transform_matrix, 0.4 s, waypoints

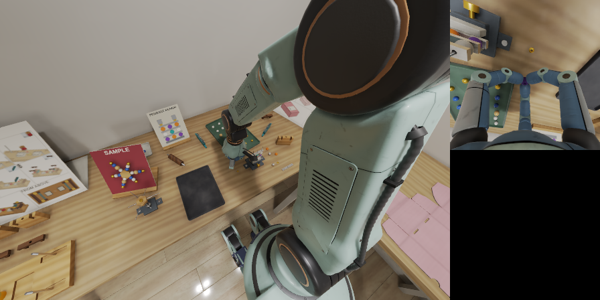R 327 -15 35, 0 -1 -100, 16 99 -1, 7, tips 0 -12 131, 10 5 131, -10 6 132. Base. Head -28 55. Camera 44 176 605, 51 -27 -82, -47 -88 0
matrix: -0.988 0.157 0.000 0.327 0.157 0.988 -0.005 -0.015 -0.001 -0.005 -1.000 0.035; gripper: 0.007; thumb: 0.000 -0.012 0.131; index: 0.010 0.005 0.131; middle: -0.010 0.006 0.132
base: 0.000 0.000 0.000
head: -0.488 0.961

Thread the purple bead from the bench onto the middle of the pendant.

matrix: -0.986 0.166 0.000 0.325 0.166 0.986 -0.005 -0.020 -0.001 -0.005 -1.000 0.105; gripper: 0.000; thumb: 0.000 -0.001 0.124; index: -0.006 -0.003 0.119; middle: 0.005 -0.003 0.119
